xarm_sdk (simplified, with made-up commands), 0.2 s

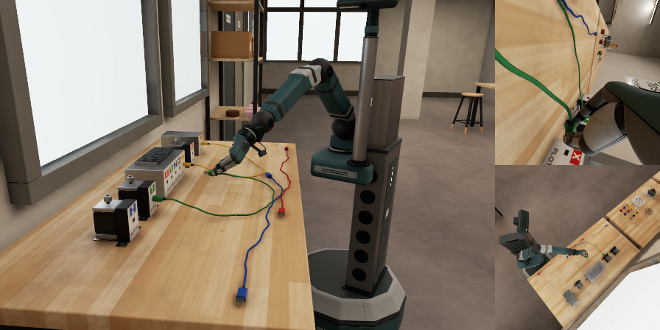R 228 731 69, 64 47 -61, -57 82 3, 4, tips 15 34 124, 15 62 125, 7 45 64. Base. Camera -463 1649 439, 51 -81 -29, -85 -53 1
arm.set_servo_cartesian([228.2, 731.2, 68.9, 177.1, 52.7, -147.6])
arm.set_gripper_position(35)
arm.move_thumb(14.6, 34.3, 123.9)
arm.move_index(15.4, 61.9, 125.3)
arm.move_middle(6.6, 44.7, 64.4)
base.move(0.0, 0.0, 0.0)

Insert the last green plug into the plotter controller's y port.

arm.set_servo_cartesian([261.9, 744.4, 60.5, 176.3, 52.1, -150.9])
arm.set_gripper_position(0)
arm.move_thumb(16.6, 45.3, 120.4)
arm.move_index(17.5, 51.4, 121.8)
arm.move_middle(6.6, 44.6, 63.4)
